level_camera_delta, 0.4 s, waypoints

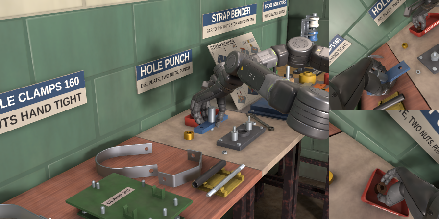R 126 574 1549, 0 100 0, -74 0 68, 33, tips 15 23 124, 23 71 125, 7 70 125, -10 43 56, -22 42 51. L 127 453 1178, 0 100 0, 80 0 -60, 25, tips 16 -27 124, 21 -67 125, 4 -68 125, -12 -67 121, -28 -66 109. Base. Camera 606, -1 33 95, 100 4 0

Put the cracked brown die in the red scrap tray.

R499465495500499500514t500493500i500507500m500507500r500499504l500499503 L500497500500500500484t500473490i499516495m500507498r501506498l500500500
